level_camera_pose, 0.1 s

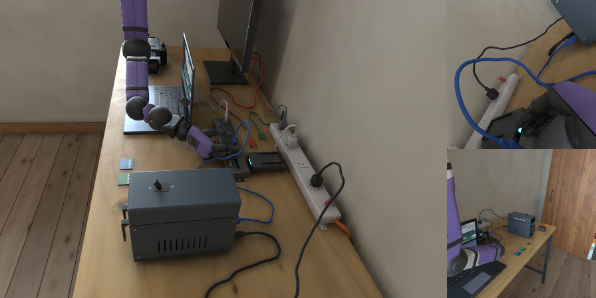R 93 544 703, 94 16 30, 28 12 -95, 52, tips 11 8 122, 21 76 124, 4 75 126, -8 26 69, -18 28 64. Base. Camera 595, 8 63 78, 99 -12 0
R523636426594516530528512405052t500500500i500500500m500500500r500500500l500500500 B500500500

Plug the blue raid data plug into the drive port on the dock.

Rt500501500i500503500m500498497l501501500
